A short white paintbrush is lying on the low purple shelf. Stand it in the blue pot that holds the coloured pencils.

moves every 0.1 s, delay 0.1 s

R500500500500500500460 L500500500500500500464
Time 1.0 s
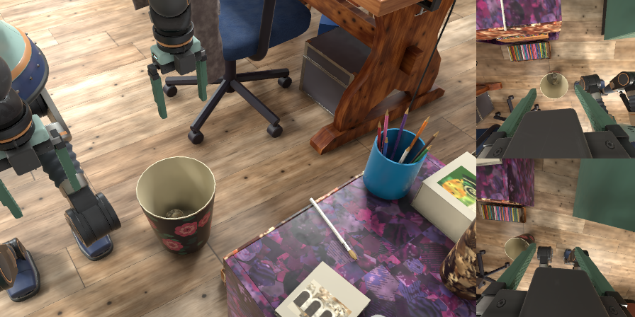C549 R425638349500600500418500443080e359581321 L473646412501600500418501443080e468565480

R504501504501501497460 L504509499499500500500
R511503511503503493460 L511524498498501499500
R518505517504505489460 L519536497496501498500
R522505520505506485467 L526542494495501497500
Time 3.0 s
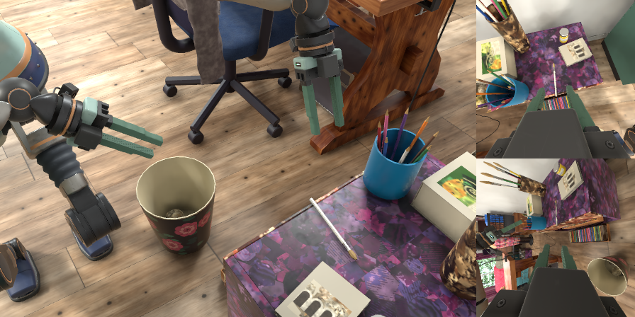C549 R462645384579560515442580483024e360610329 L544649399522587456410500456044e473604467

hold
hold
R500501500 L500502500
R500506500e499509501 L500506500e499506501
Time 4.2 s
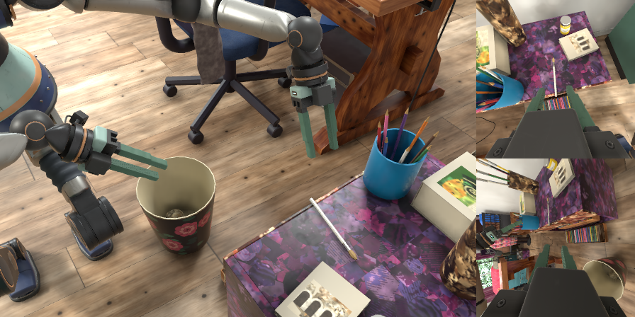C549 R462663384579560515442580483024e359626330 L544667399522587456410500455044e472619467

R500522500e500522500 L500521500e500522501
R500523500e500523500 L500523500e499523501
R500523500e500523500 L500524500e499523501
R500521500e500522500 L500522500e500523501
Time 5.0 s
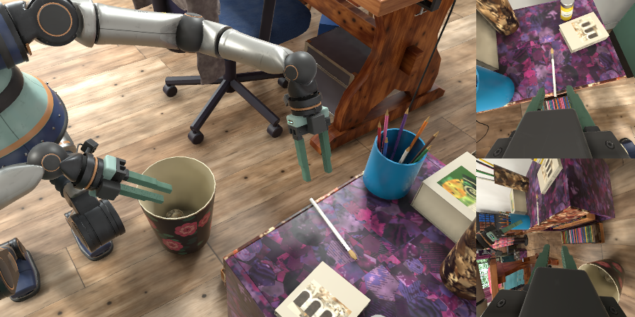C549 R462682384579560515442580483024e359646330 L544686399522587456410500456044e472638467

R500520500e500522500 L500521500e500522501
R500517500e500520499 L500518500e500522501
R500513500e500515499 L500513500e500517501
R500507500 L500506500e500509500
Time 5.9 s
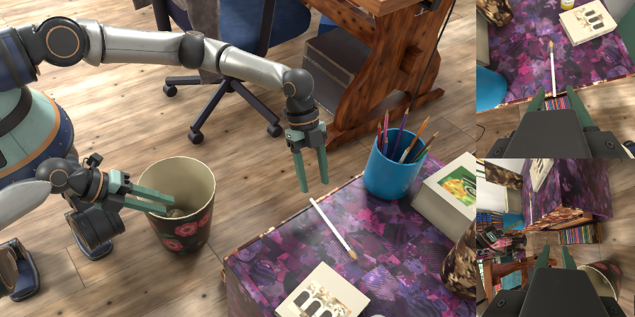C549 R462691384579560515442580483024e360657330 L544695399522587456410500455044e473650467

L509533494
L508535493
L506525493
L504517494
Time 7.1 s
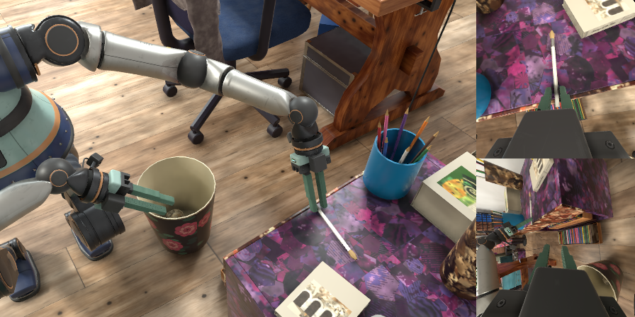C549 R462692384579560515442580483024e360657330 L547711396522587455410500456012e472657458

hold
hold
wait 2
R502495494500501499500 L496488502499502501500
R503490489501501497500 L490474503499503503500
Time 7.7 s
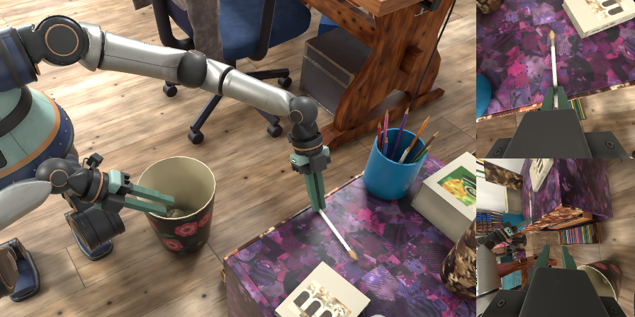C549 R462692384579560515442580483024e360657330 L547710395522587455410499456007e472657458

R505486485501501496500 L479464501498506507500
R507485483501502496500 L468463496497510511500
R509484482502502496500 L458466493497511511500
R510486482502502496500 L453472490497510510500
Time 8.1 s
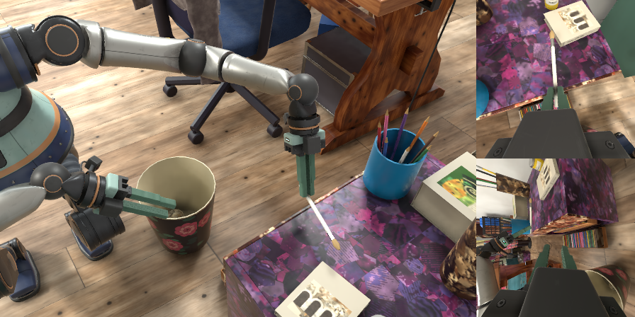C549 R464685377582555514446583486024e358656327 L537695395507586450407488466007e473653463

R513486483502502494500 L449478488498509510500
R515488485502502494500 L448483487498508510500e497492514
R518492486502502494500 L447487485497507509500
R521494489502502493500 L447489484497507508500
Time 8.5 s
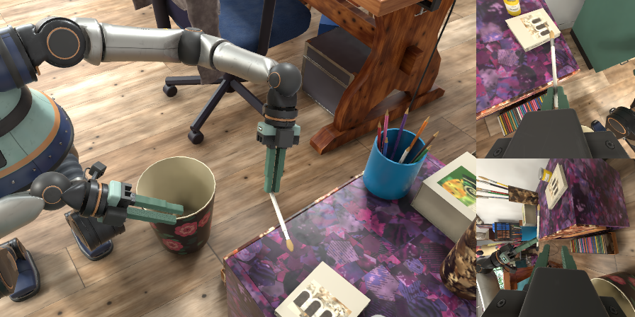C549 R471680370587548513453588490024e357655326 L515686389490584448406475478007e472649469

R522498493502503494500 L447492484498506507500
R523501495502503494500 L449493484498506506500
R520503498502502495500 L456495486498505505500
R515504499501502496500 L466497489499504505500
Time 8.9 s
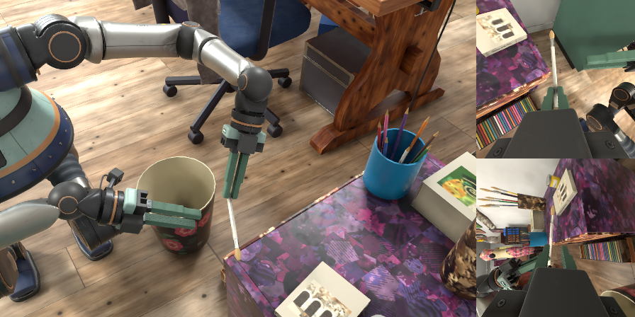C549 R480680367591540511460592495024e360657330 L493683382478581446407466487007e470648474

R507502500 L482498494
R502501500
L499500499
hold
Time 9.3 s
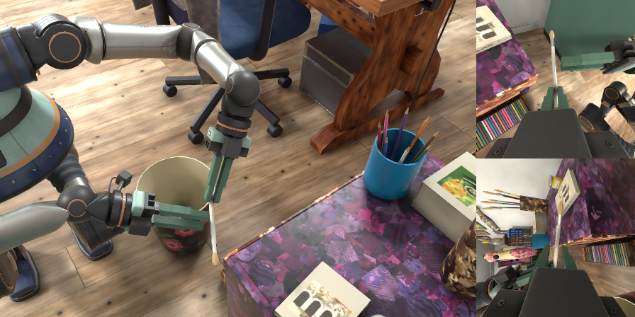C549 R483680367592537510463593496024e362659333 L486682380474580447408463490007e470649474

R502501501
R512507504500499500500
R520512507
R515509505
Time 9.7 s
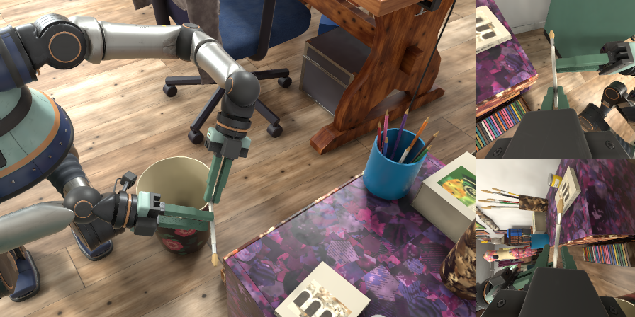C549 R487682369592538511463593495024e364659335 L486682380474580447408463490007e470649474

R505503501
hold
R500500500499500500476
hold
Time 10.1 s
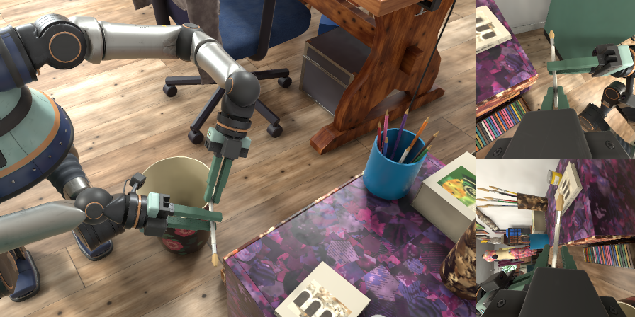C549 R489684369592537511463593495024e367658339 L486682380474580447408463490007e470649474

R500500500500500500500
hold
hold
hold
R500500500 L500500500500500500518
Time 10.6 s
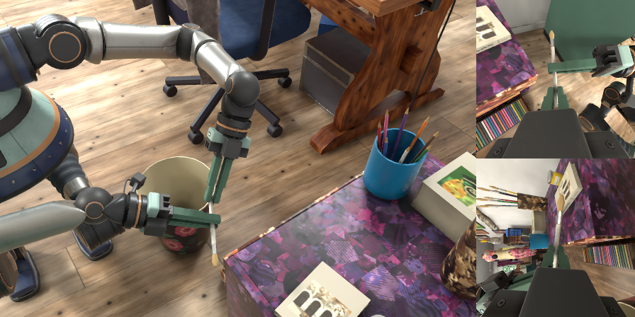C549 R489684369592537511463593495007e367658339 L486682380474580447408463490007e470649474

hold
hold
hold
R500500500497499499500 L501498499
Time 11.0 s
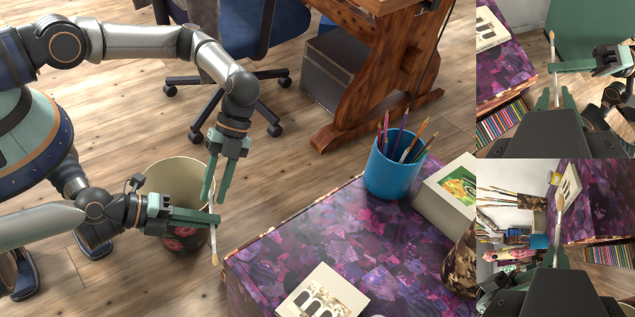C549 R489684369592537511463593495007e367658339 L486682380474580447408463490025e470649474

R500499500484493498500 L507486490e505507484
R500499500469487497500 L513475480e510510467
R500500500463485496500 L514473472
R500499500461484496500 L513478466
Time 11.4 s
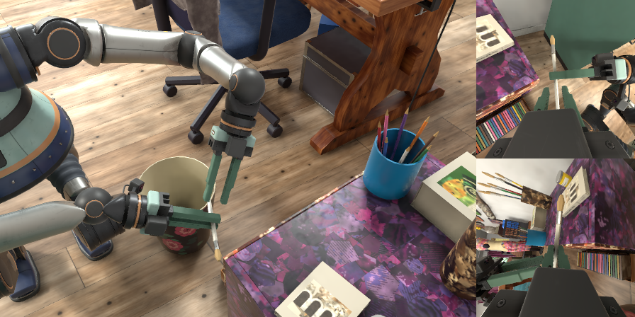C549 R489684369592537511468590470007e368654337 L489677376473580447408462490025e472652467

R500500500461484497500e505483497 L509488461
R500500500463486497500e503493500 L505496462
R500500500477491498500 L502500475
hold
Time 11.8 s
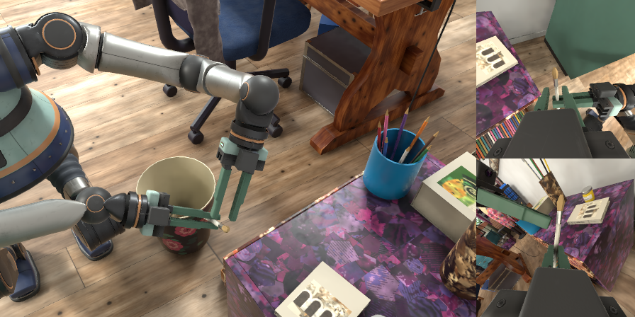C549 R489684369592537511486558420007e369647336 L493671360473580447408462490025e476653447

hold
R500501500500500500500 L501500500499500499475
hold
hold
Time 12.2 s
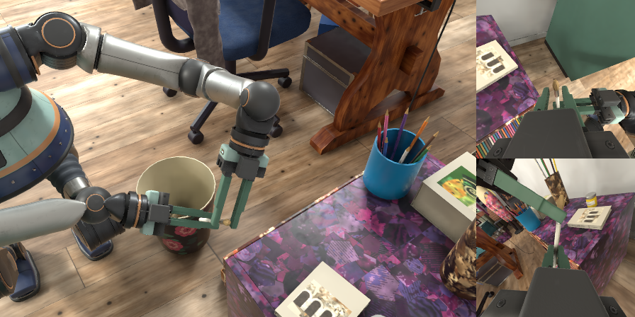C549 R489684369592538511488553416007e369646336 L493671358473580447408463490022e476653445

hold
hold
hold
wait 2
R500499500500500500517
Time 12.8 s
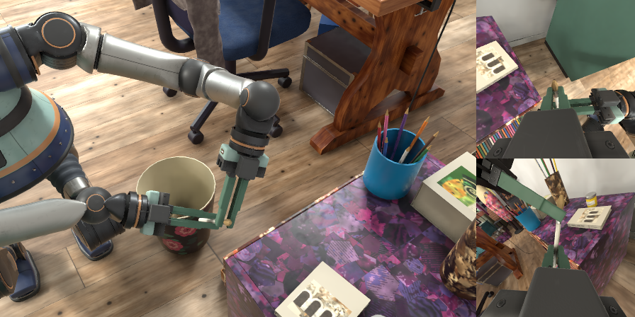C549 R489684369592538511488553416007e369647336 L493671358474580446408463490009e476653445

L500500500500500500500
hold
hold
hold
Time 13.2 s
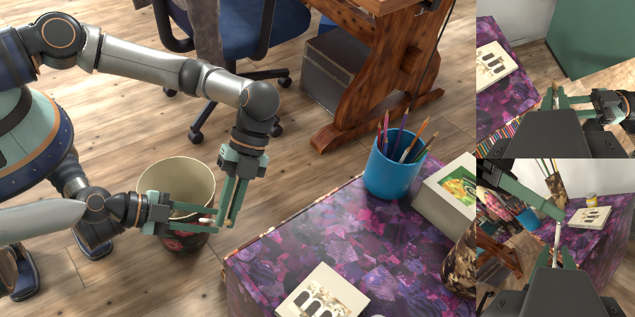C549 R489684369592538511488553416024e370646336 L493671358474580446408463490009e476653445

hold
L505499501500499499500
L514496503500496498500
L521493504499492496500
L523491505498488494500
L524489507498486492500
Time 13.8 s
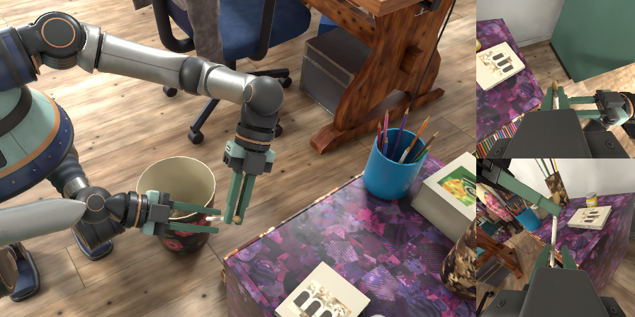C549 R489684369592538511488553416024e369646336 L499669359479581444407466484009e476652446

L525486509498485491500
L527484511498484491500
L528482512497484492500
L529480514497484492500
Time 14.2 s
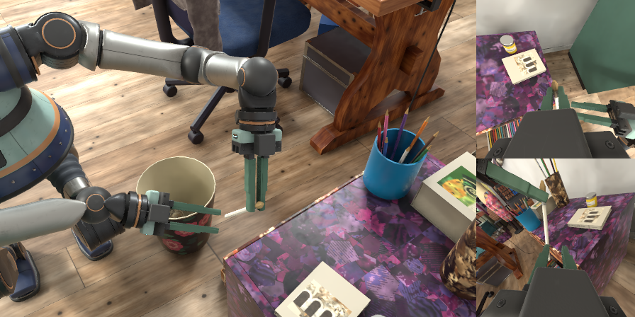C549 R489684369592538511488553416024e369646336 L510663363503580440409477464009e476650453

L530479515498485492500
L531478517498485491500
L532476518498484491500
L532476519498484491500
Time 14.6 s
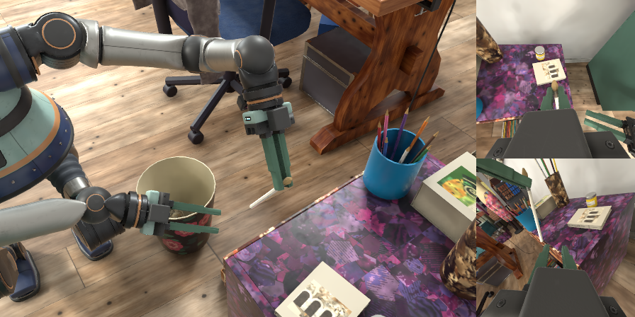C549 R489684369592538511488553416024e369646336 L523654370527576441418486445009e476646458

L534475520498484491500
L535475522498485491500
L536476523498485492500
L537476524497484492500
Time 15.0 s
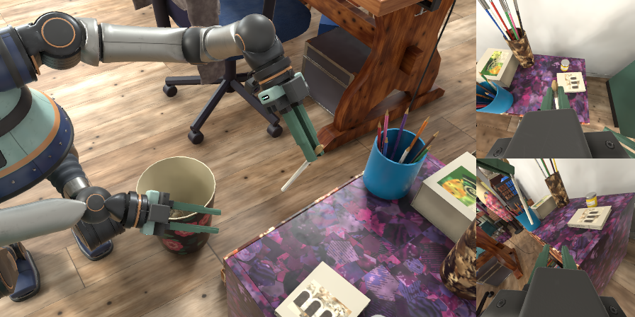C549 R489684369592538511488553416024e369646336 L537643378549569447431494428009e477642460

L537477524497484491500
L537477526498484491500
L538478526498485491500
L539480527498484491500
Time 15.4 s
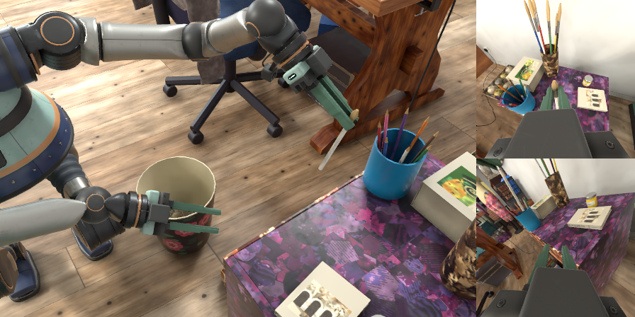C549 R489684369592538511488553416024e369646336 L553633390569560459450498414009e477640460

L540482527498484491500
L540483527498484491500
L540485528498484491500
L541488528498487492500
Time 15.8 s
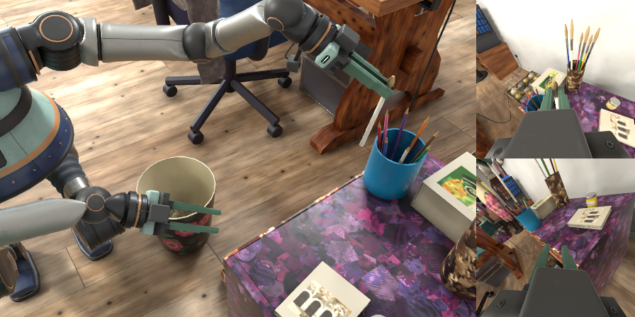C549 R489684369592538511488553416024e369646336 L570625402583549475471501404009e478638455

L543490528498491494500
L539494525499495497500
L533497520
L522499514
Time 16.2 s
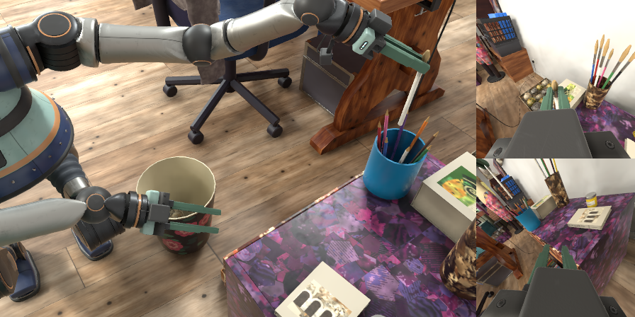C549 R489684369592538511488553416024e369646336 L588621414590542487485500401009e480634448

L510500506
L502500501500500499500
hold
L500500500
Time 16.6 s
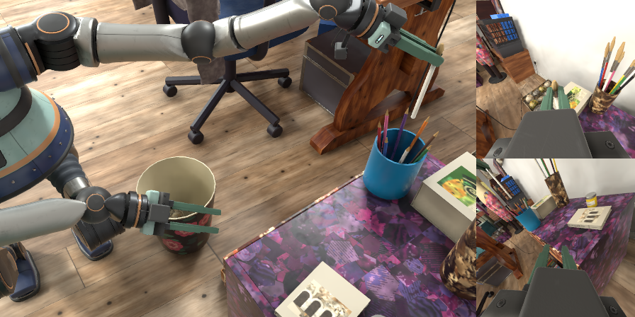C549 R489684369592538511488553416024e369646336 L594621417590542487486501401009e480630445

L501509499500500501500
L503525500500500502500
L505541500500500503500
L506551501499499504500
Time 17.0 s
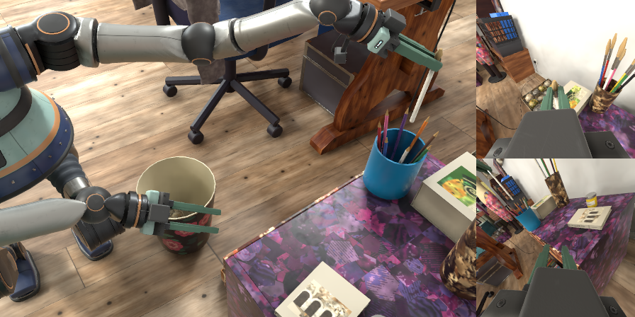C549 R489684369592538511488553416024e369646336 L594626417590543487486500401009e480632446

L506555500499499504500
L505556501499500505500
L505556501499500505500
L506556501499500505500
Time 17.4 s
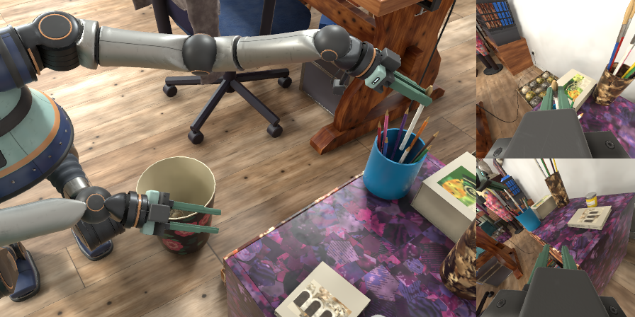C549 R489684369592538511488553416024e369646336 L597649418587548487487498401009e479640446

L505550500500500504500
L502537500
L501525500
L501516501
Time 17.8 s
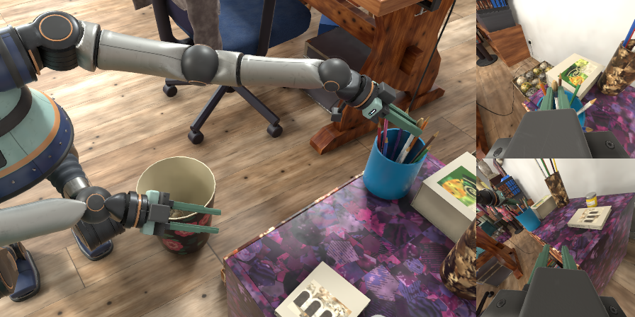C549 R489684369592538511488553416024e369646336 L598670418584552487487497401009e479643442

L500507500
L499503500
hold
hold
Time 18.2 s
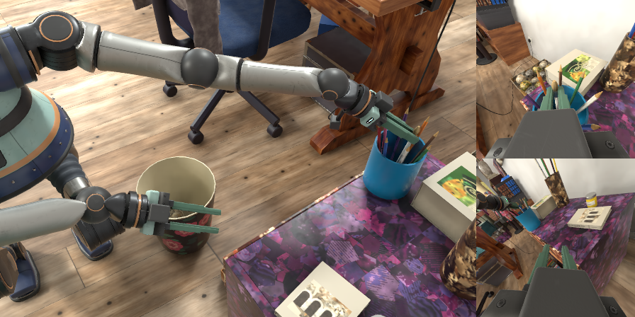C549 R489684369592538511488553416024e369646336 L599674418584552487487497401009e478645441

hold
L500500500500500500510
L500500500500500500509
hold
hold
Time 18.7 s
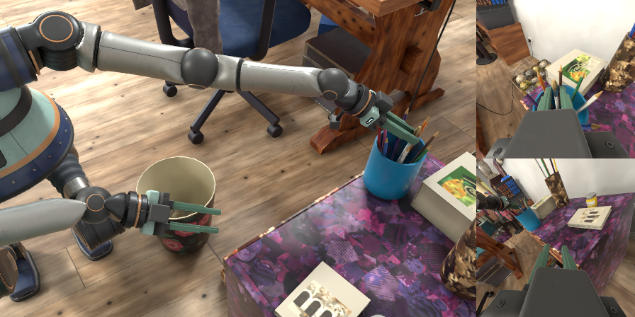C549 R489684369592538511488553416024e369646336 L599674418584552487487497401019e478645442

L497495501
L492487502e499504521
R500500500 L484479503
L477472504
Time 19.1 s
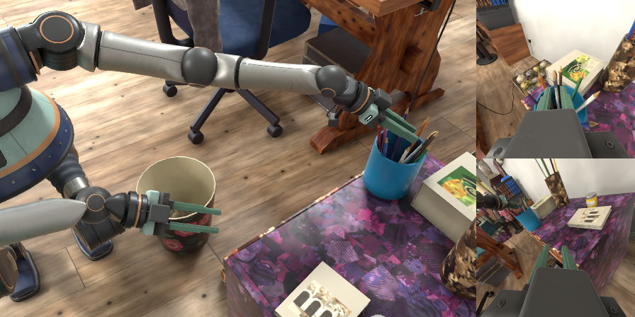C549 R489684369592538511488553416024e369646336 L597671419584552487487497401018e478646446

L472468505
L469468505
L470472505500500501522
L473475504
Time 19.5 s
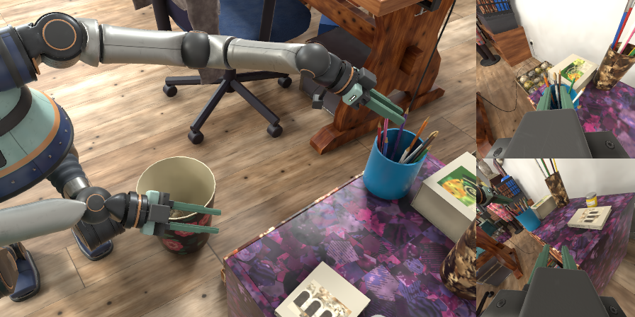C549 R489684369592538511488553416024e369646336 L586658420585552487487497401018e475645463

L481483503
L492492501
hold
hold
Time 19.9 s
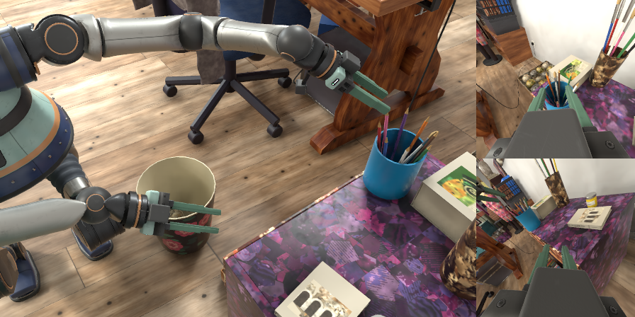C549 R489684369592538511488553416024e369646336 L577651421584552488487497401040e473640471

hold
hold
hold
hold
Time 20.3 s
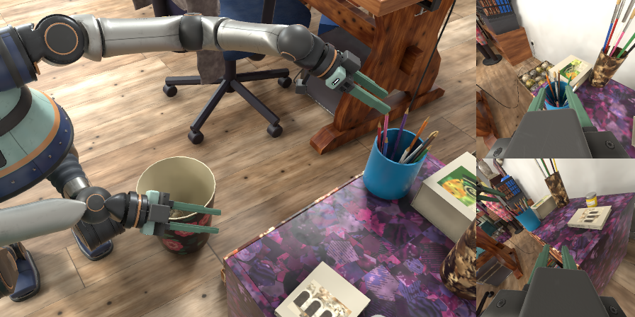C549 R489684369592538511488553416024e369646336 L578651421584552487487497401040e473641471

hold
hold
hold
hold
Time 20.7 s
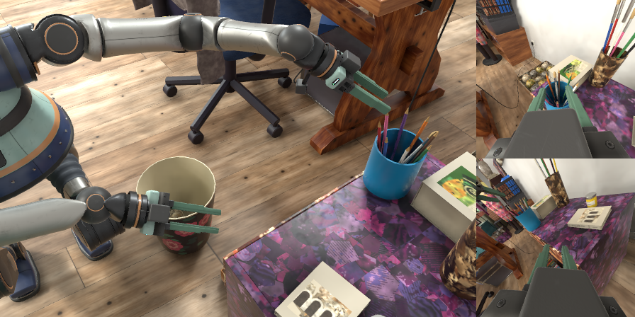C549 R489684369592538511488553416024e369646336 L578651421584552487487497401040e473641471

done
